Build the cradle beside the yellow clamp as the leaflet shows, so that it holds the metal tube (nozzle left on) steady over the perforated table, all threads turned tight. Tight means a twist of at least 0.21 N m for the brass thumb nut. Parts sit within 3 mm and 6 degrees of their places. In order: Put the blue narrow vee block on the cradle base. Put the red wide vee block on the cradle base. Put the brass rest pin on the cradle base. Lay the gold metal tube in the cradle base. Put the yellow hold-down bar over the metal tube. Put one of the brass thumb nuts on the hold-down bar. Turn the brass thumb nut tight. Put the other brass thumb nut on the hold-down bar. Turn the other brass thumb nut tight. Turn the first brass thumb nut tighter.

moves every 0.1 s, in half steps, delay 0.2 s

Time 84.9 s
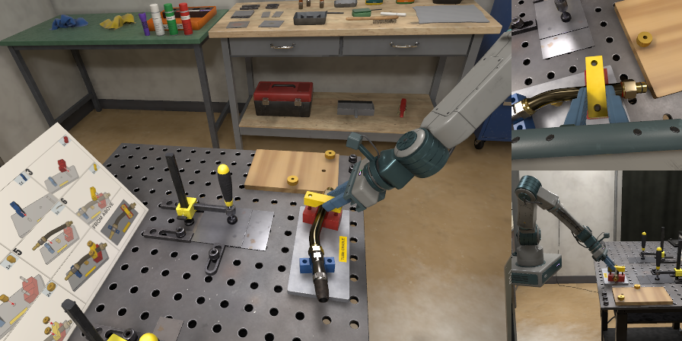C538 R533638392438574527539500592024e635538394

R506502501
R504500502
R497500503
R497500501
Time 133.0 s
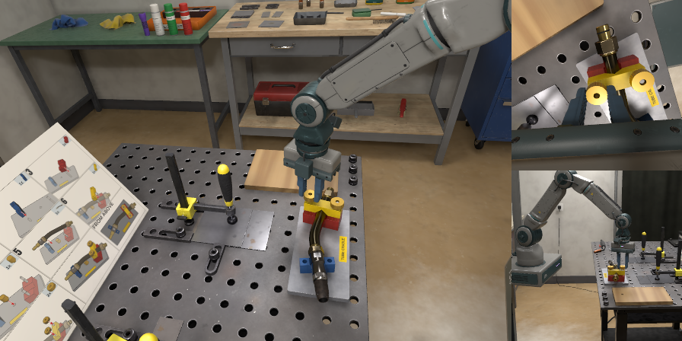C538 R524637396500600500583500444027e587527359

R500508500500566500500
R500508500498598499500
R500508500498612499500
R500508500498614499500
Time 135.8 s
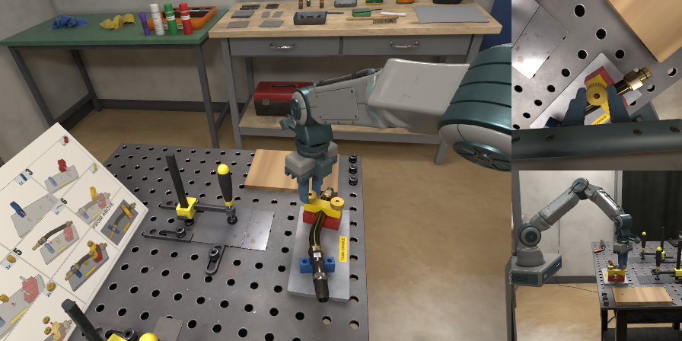C538 R524637396500600500584500554027e559543324

hold
R500508500500494500515
R500506500500456500500
R500502500500412500500
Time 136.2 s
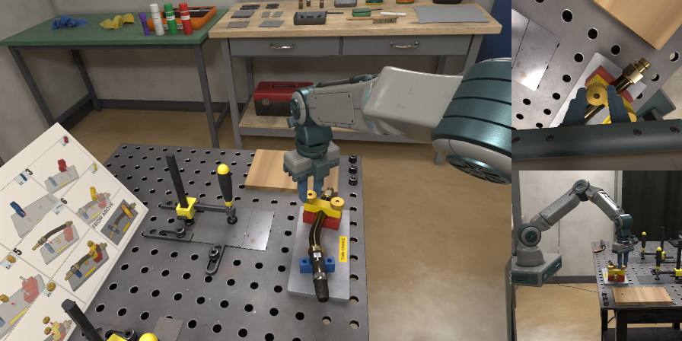C538 R524637396500600500590500545027e557545322

R502494501500390500500
R501494498502386501500
R501496498502384501500
R500496500502384501500
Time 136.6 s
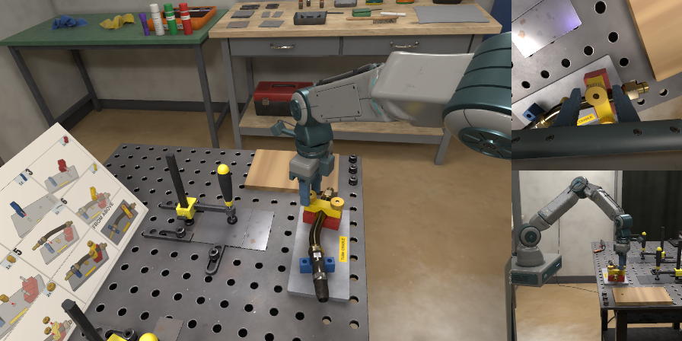C538 R524637397500600500547500588042e561541326

R500498500500386500500
R500500500500386500500
R500500500502386501500
R500498500502386501500e520486524
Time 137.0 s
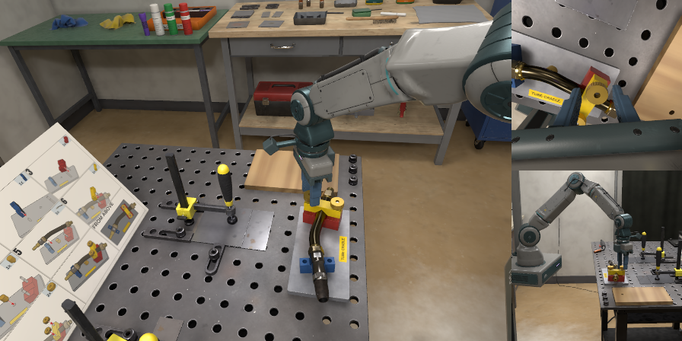C538 R524637396500600500477500597042e567535332

R500500500501386498500
R500500500501384498500
R500500500500384500500
R500500500502386501500
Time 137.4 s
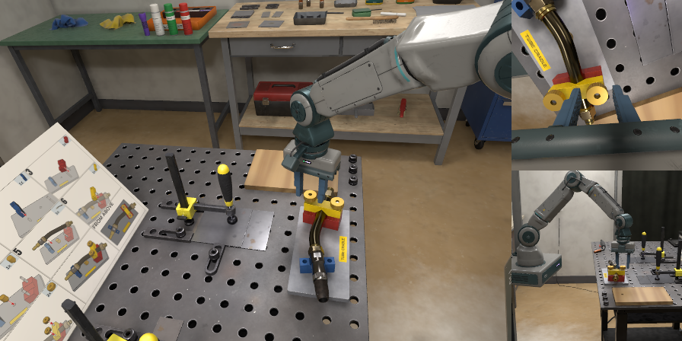C538 R524637396501600500408500540042e571532337

R500500500502386501500
R500500500500386500500
R502500501501386498500
R500500500501386498500
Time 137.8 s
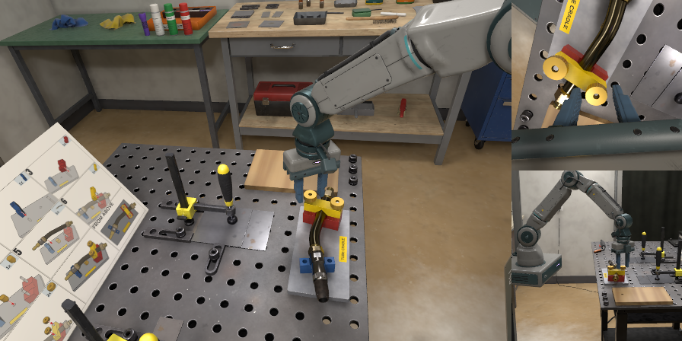C538 R524637396500600500409500459042e576529343

R500500500500386500500
R500500500500386500500
R500500500502384501500
R498500499502384501500
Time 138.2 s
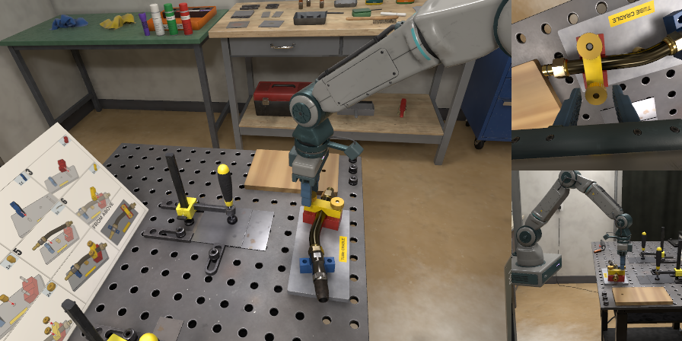C538 R524637396500600500468500405042e580528350

R500500500501386498500
R502500501501386498500
R500502500500386500500
R500502500500386500500
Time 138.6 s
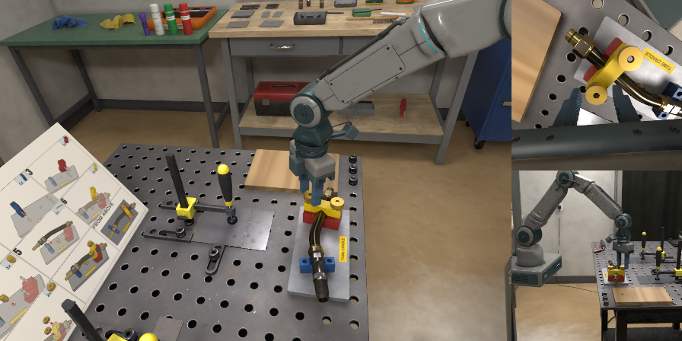C538 R524637396501600500549500413042e584528355

R499502502502386501500e513502521
R500500500502386501500
R500500500500386500500
R502502501501384498500
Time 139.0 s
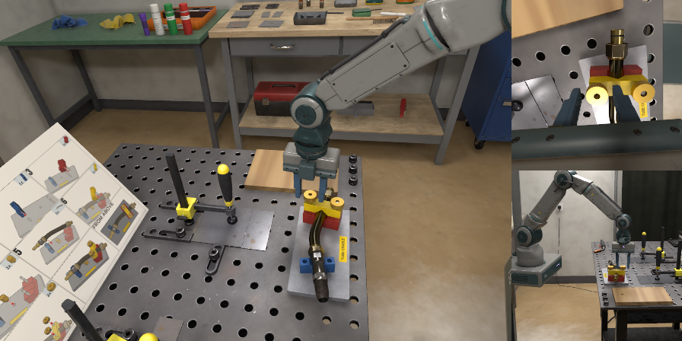C538 R524638396500600500597500477042e587528361

R500502500501384498500
R501502498500392500478
R500502500500424500500
hold
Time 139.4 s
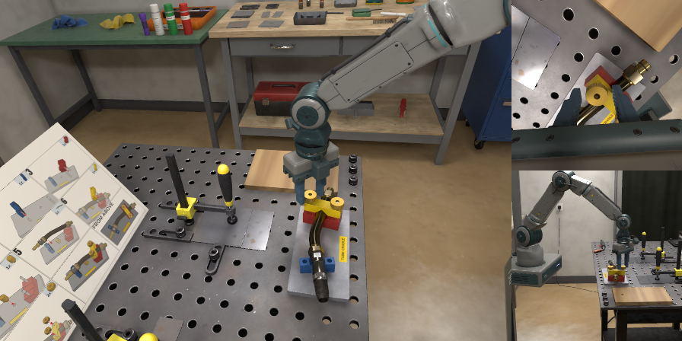C538 R524638396500600500583500556042e591529366

R500500500500528500500
R500500500499580502500
R500500500500606500500
R500500500500610500490
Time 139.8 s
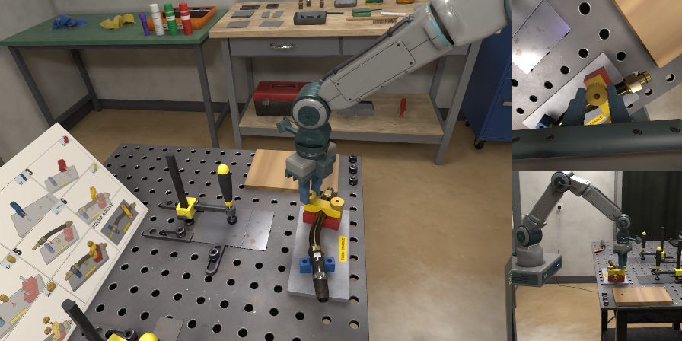C538 R524638396500600500573500568028e592529368

R500500500499608502500
R500500500499610502500
R500500500499610502500
R500500500499610502500
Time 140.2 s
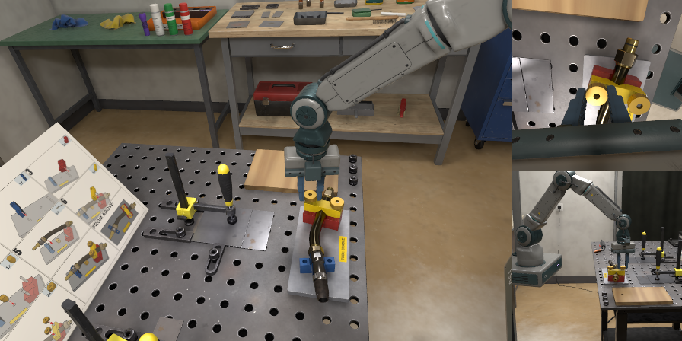C538 R524638396500600500600500498028e589528363

R500500500499608502500e481498470
R500498500499608502500
R500498500500610500500
R500498500500610500500
